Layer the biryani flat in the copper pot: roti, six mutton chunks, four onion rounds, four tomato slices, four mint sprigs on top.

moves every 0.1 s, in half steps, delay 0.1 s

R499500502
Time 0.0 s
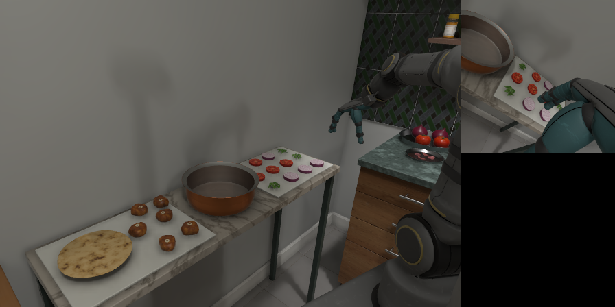C523 R579572462500600500449500586081t513490603i518589604m503590605e592521363

B504502503
B513507512
B526514523
B538520533
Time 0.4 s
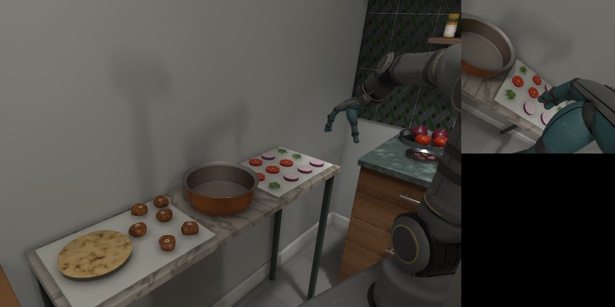C523 R574572464500600500447500585081t513490603i518589604m503590605e590521364

B547525541
B551528546
B553530548
B551529546
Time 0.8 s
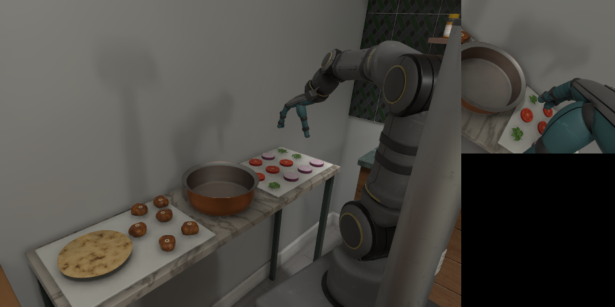C523 R540572472500600500437500578081t513490603i518589604m503590605e570521374

B545525541
B537520533
B526513523
B513507512
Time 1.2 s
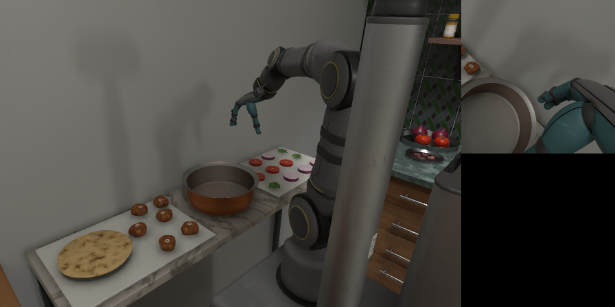C523 R508572475500600500429500570081t513490603i518589604m503590605e548521382

hold
hold
hold
hold
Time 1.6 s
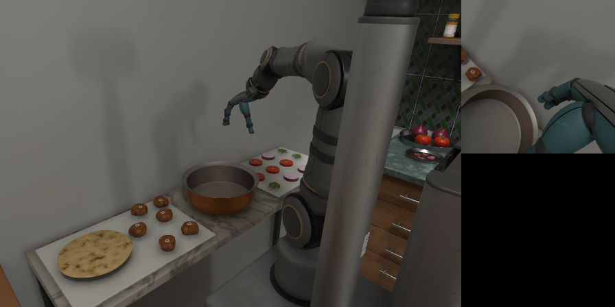C523 R506572474500600500428500569081t513490603i518589604m503590605e545521383

R499500502
hold
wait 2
R490500498498496499500t500504501i500497501m500496500
R479500493497490497500t500509501i500491501m500491500
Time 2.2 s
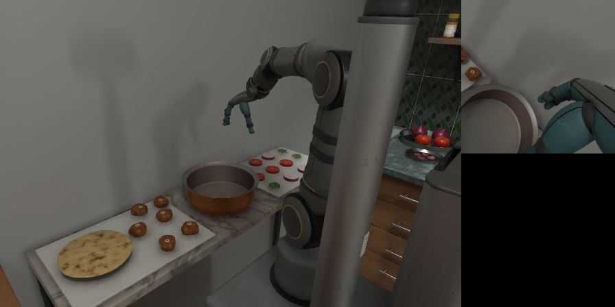C523 R506572474500600500428500569081t513490603i518589604m503590605e545521382

R463500485496478494500t500511501i500489501m500488500
R448500479494470493500t500513500i500488500m500488500
R435500473493464490500t500511500i500490500m500488500
R431502467491460490500t500511500i500489500m500488500
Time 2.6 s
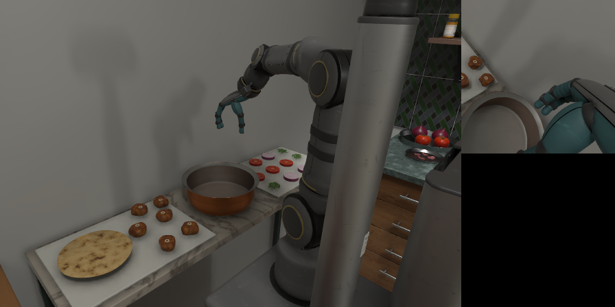C523 R499572471504600498419505558060t513503605i518576605m503576605e544521385

R433502464492458488500t500513500i500489500m500488500
R436502462494458489500t500512500i500489500m500488500
R436502462496458489500t500504500i500495500m500496500
R438504461496458489500t501509498i500493499m500497499
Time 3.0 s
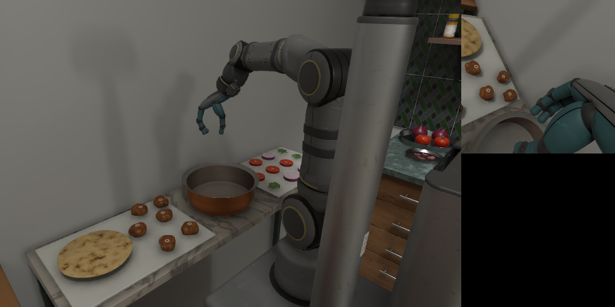C523 R487572464513599496407513535033t513516605i518563606m503562605e540521389

R442504459497458488500t500500499i500497500m500498500
R443506457497458488500t500503500i500496500m500496500
R445506456498460486500t500507499i500494499m500497500
R447506457499460487500t502523493i499484495m500492497
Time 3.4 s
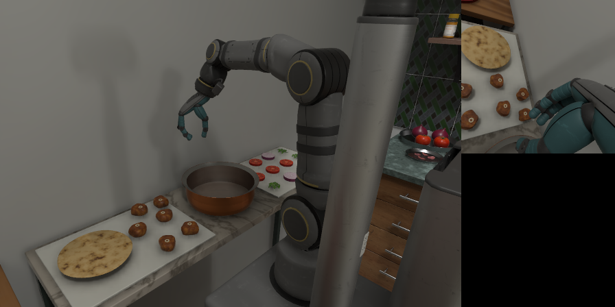C523 R476573456521598499403521509027t513519604i518558605m504559605e536522393

R449508457499460487500t500499500i500499500m500499500
R452510456501458487500t499494502i500505502
R452510455501458487500i501509503
R454510455501458487500
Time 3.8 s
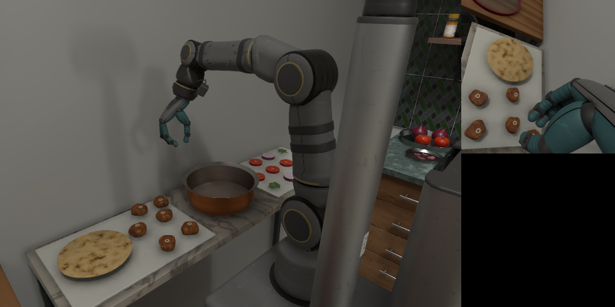C523 R467575448529595506406530483020t513524604i517555605m503557605e532523396

R454512455503458488500
R455514454503458488500
R455516454505460489500
R455516454506460487500
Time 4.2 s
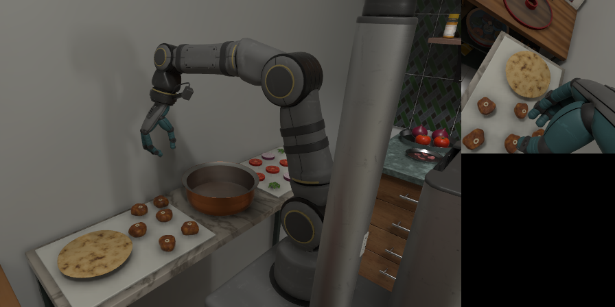C523 R459577440534593516417538460024t512521605i518557606m503557605e527524399

R456518452508458488500
R458518453509458491500
R458520451509458491500
R458522451509460491500
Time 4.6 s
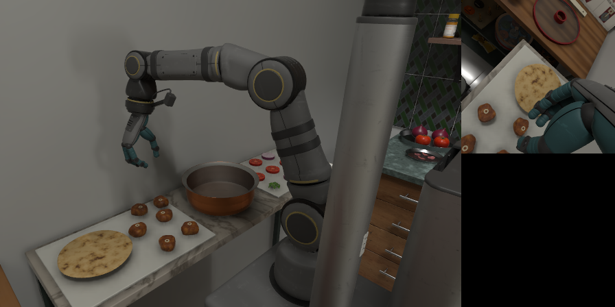C523 R450580431535589530433546442024t512521605i518557606m503557605e521526400

R457524450509460491500
R457526448510458493500
R456528445511458494500
R456530445511458494500
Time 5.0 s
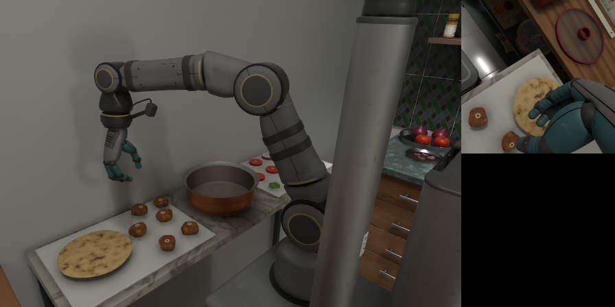C523 R442585422530585544453553430024t512521605i518557606m503557605e514529400

R457532444511458494500
R458536442511458494500
R457538439512458497500
R456542437512460497500
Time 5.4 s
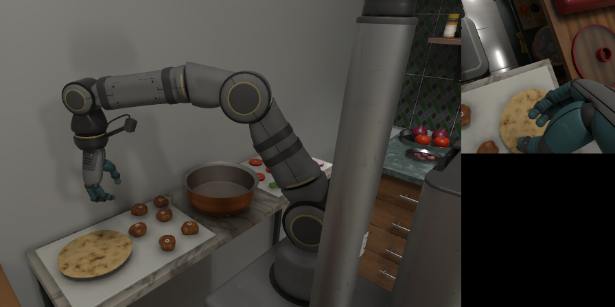C523 R434591412519580557475560424024t512521605i518557606m503557605e507532398

R456546432512458499500
R459550431513460499500
R460556432513460501500
R463558435511464500500
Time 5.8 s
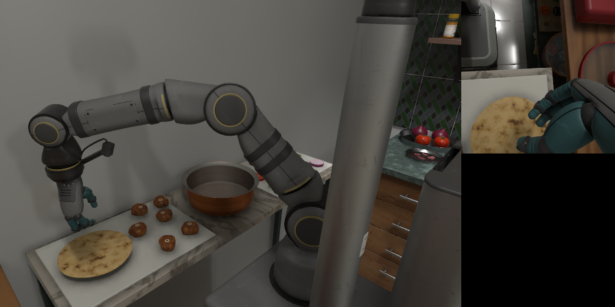C523 R425600400504574567496567426024t512521605i518557606m503557605e500537394

R472550450509472500500
R483538468506482501500
R493520486
R500508496499496502500
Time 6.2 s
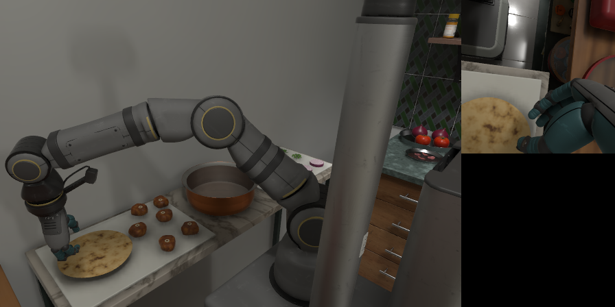C523 R420608391493571571508571430024t512521605i518557606m503557605e494541390

hold
hold
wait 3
R502498505
hold
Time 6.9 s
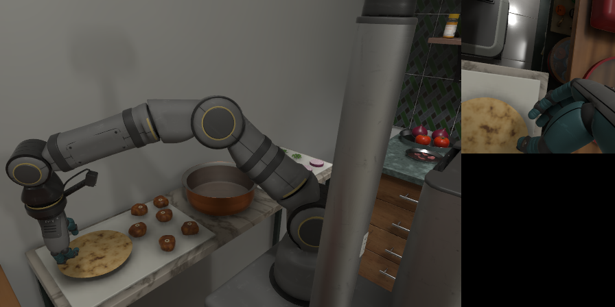C523 R420609390492571570508571430024t512521605i518557606m503557605e494542390

hold
hold
hold
R501508503e500510500
R501522503e500526500
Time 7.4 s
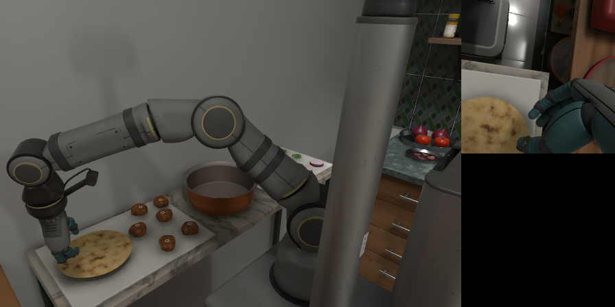C523 R420609391492571570508571430024t512521605i518557606m503557605e494541390

R501542503e500542500
R502554501e498550499
R502560501e498552499
R502554501e498552499
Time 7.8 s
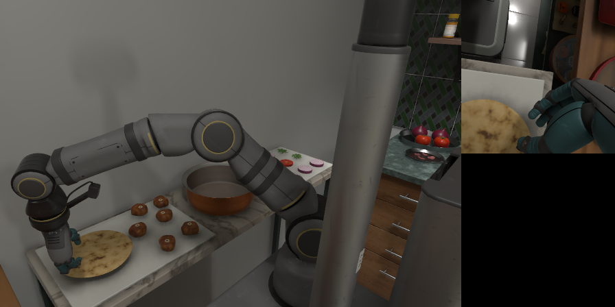C523 R420617391492571570508571430024t512521605i518557606m503557605e494548390

R501552503e500552500
R501546503e500552500
R501538503e503550499
R501520503
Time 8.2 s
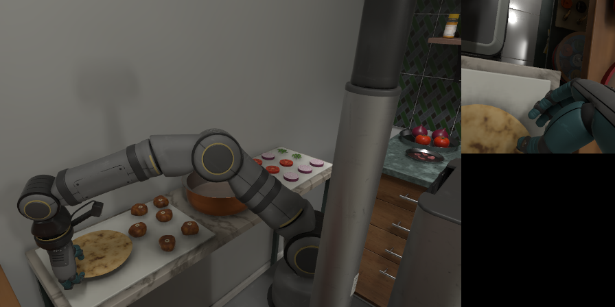C523 R420627391492571570508571430024t512521605i518557606m503557605e494557390

hold
R502500501
hold
hold
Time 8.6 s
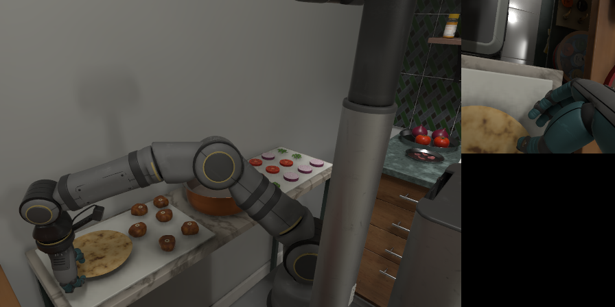C523 R420628391492571570508571430024t512521605i518557606m503557605e494561390

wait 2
R503502503
R502506505
R503510508
R503512508
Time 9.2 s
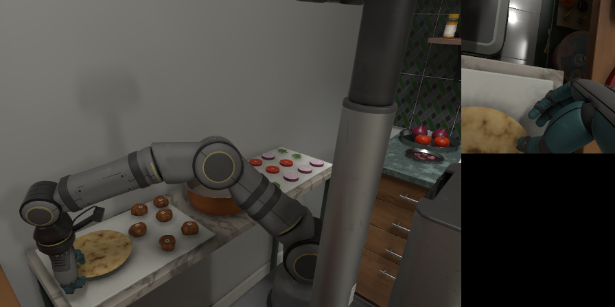C523 R420629391492571570508571430024t512521605i518557606m503557605e494561390

R503512508
R504510506
R504510506
R504510506
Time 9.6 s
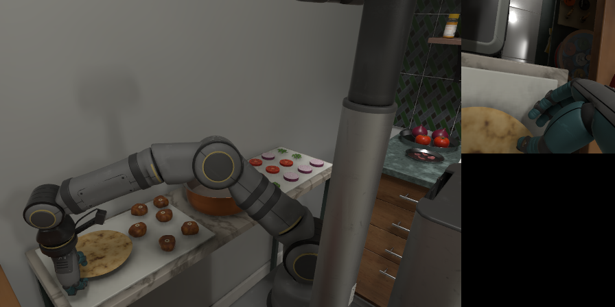C523 R420632392492571570508571430024t512521605i518557606m503557605e494561391

R503512508
R502512505
R503512503
R502512501
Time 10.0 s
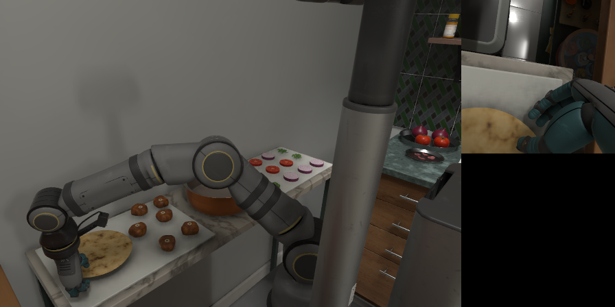C523 R421634393492571570508571430024t512521605i518557606m503557605e494561391

R501512503
R501512503
R501512503
R502514501
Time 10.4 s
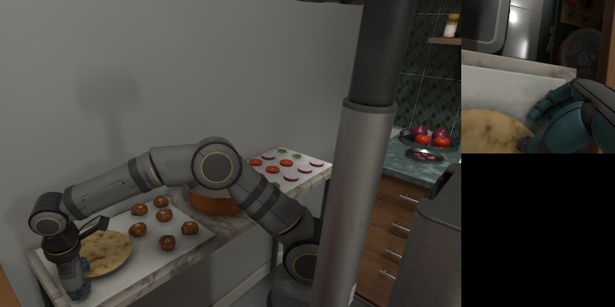C523 R421636393492571570508571430024t512521605i518557606m503557605e493562391

R500514500
R501498503
Rm500505502
Rm500506502
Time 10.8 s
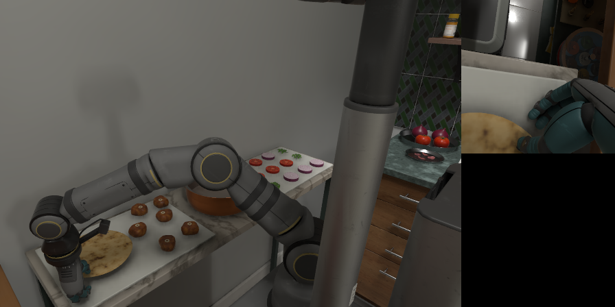C523 R421638392492571570508570429022t512521605i518557606m504554604e493562391

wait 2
Rm500503501
hold
R501496503
R501494507
R499494522m500503500
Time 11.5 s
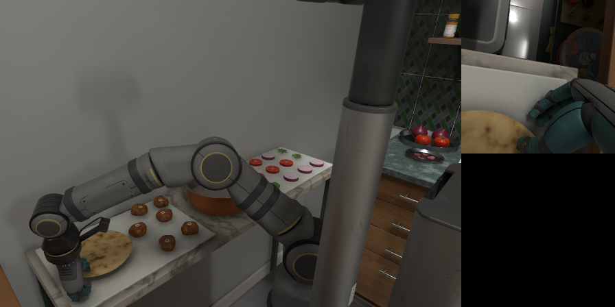C523 R421637393492571570508571430024t512521605i518557606m504558606e493562391

R497496531m500501500
R497498536m500498500
R497498531t500504500i500495500m500495500
R500498520t500506500i500493500m500493500
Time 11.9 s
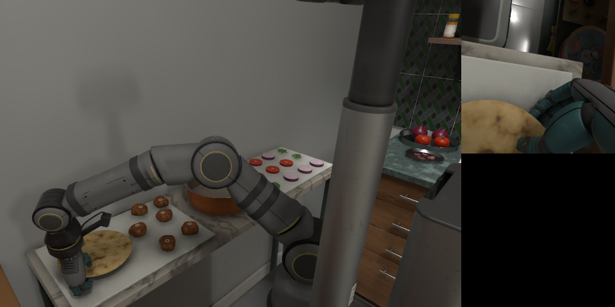C523 R420636397492571570508571430025t512521605i518557606m504560606e493562393

Ri500493499m500493499
Rt500505500i500493499m500493499
Rt500505500i500493500m500494500
Rt500505500i500497500m500495500
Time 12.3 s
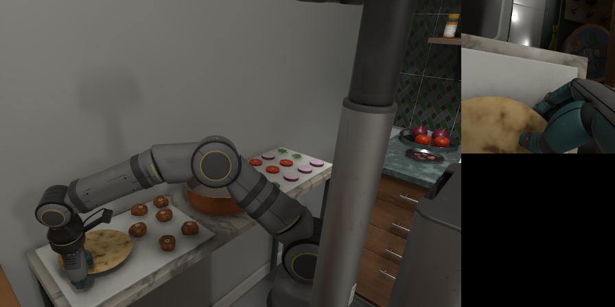C523 R420636400492571570508571430013t512526605i518551605m504553606e494562394

Rt500500499i500501500m500495500
Rm500494499
Rt500505499i499496499m500499499
Rt501511498i499492498m500499499
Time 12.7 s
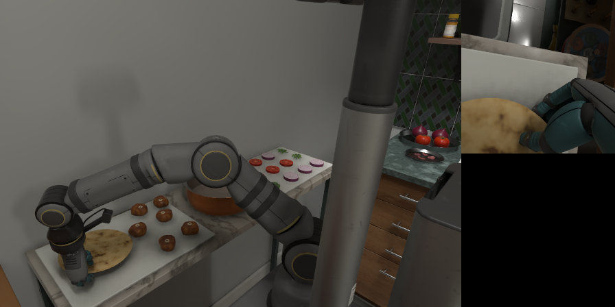C523 R420636400492571570508571430009t512526605i518550606m503546606e494562393

Rt502516496i499489497m500498498
Rt502517495m500496498
Ri499490496
hold
Rt502515495
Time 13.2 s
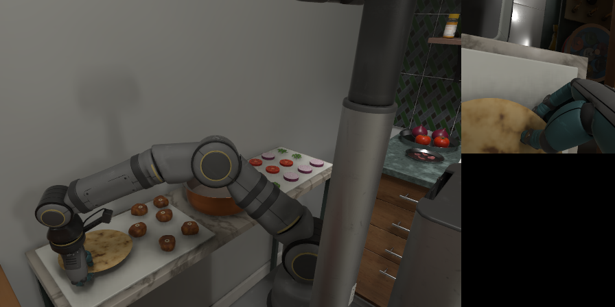C523 R420636400492571570508571430005t512529605i517547605m503546605e494562393

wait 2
R501494503504500500500
R499486502511500500500
R500470500521500503500
R501454498529500504500
